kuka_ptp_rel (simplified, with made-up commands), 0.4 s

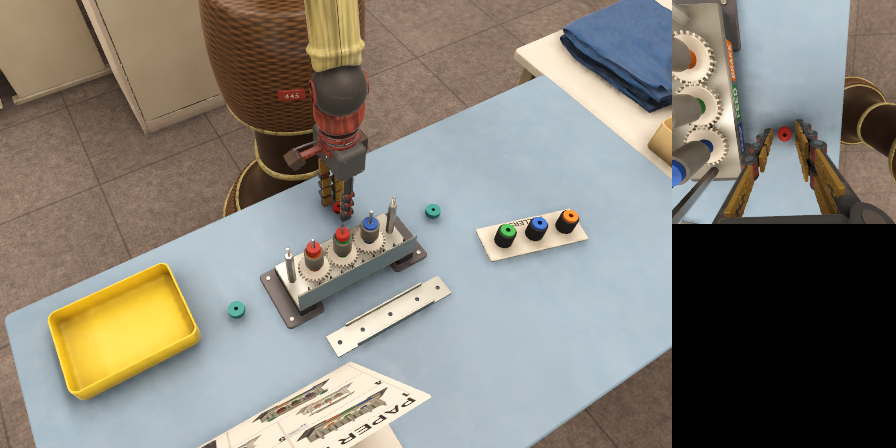R joints -8 21 41 98 0 21 -106, 511 68 21, 0 0 -100, -92 -40 0, 35. Torso joints 261. Base. Camera 1100 -4 817, -56 6 -82, 12 99 0

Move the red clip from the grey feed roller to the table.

PTP_REL {A1 0.04, A2 -5.94, A3 -2.72, A4 2.98, A5 -0.05, A6 5.65, A7 0.02}
